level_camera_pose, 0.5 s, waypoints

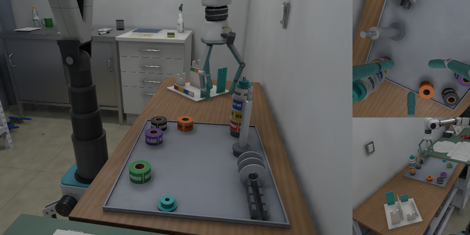R 123 265 763, 8 99 7, -98 6 21, 70, tips 0 -42 200, 36 21 199, -36 21 200. Base. Camera 466, 0 42 91, 100 -1 0
R531566441508599507402506521070t500500500i500500500m500500500 B500500500

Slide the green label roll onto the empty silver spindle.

R491584410523596516411515543071
